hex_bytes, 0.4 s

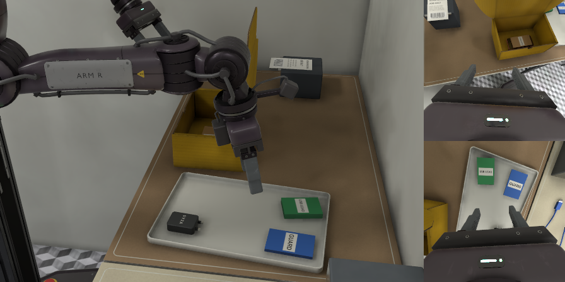R 64 490 714, 20 98 -3, 12 -5 -99, 66. L -123 435 1182, 61 74 -28, -41 0 -91, 83. Base. Camera 593, 0 51 86, 100 1 0

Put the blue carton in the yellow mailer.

9D6A8D9007E472FB8E6758028048008008008003ED800800800
